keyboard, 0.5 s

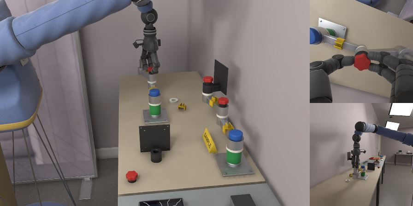R -34 546 1472, 0 100 -2, -35 2 93, 29, tips 0 -27 158, 15 23 160, -15 25 160. Base. Camera 712, -1 44 90, 100 3 0

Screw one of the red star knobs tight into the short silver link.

> a2 e51 l1 x15 thumb 0 -1 1 index 0 1 0 middle 0 2 1
